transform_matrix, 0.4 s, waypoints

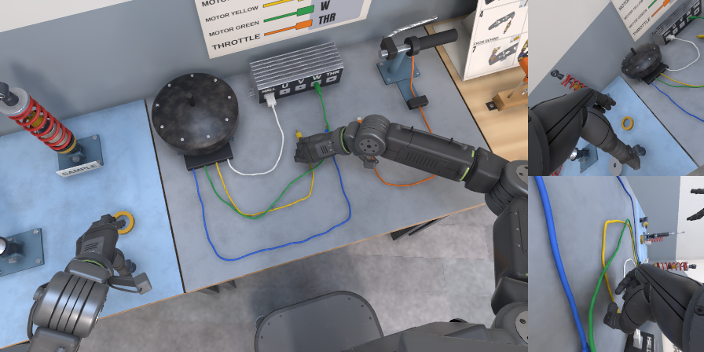R 568 -71 789, 58 13 -80, -22 97 0, 8, tips 15 25 90, 15 54 91, 5 37 61, -8 34 55, -18 33 48. L 392 347 1003, 0 0 -100, -100 0 0, 81, tips 13 10 103, 18 -89 104, 3 -90 105, -11 -90 102, -24 -88 86. Base. Camera 215 116 1678, 33 -7 -94, -28 -96 -3
right matrix: -0.781 -0.222 0.583 0.568 -0.178 0.975 0.133 -0.071 -0.598 0.000 -0.802 0.789; gripper: 0.008; thumb: 0.015 0.025 0.090; index: 0.015 0.054 0.091; middle: 0.005 0.037 0.061; ring: -0.008 0.034 0.055; little: -0.018 0.033 0.048
left matrix: 0.001 -1.000 -0.002 0.392 -1.000 -0.001 0.000 0.347 0.000 0.002 -1.000 1.003; gripper: 0.081; thumb: 0.013 0.010 0.103; index: 0.018 -0.089 0.104; middle: 0.003 -0.090 0.105; ring: -0.011 -0.090 0.102; little: -0.024 -0.088 0.086
base: 0.000 0.000 0.000

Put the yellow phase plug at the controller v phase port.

right matrix: -0.782 -0.222 0.582 0.587 -0.178 0.975 0.133 -0.065 -0.597 0.000 -0.802 0.822; gripper: 0.011; thumb: 0.015 0.024 0.090; index: 0.014 0.056 0.091; middle: 0.005 0.037 0.063; little: -0.018 0.033 0.049
left matrix: 0.001 -1.000 -0.003 0.392 -1.000 -0.001 -0.001 0.346 0.001 0.003 -1.000 1.003
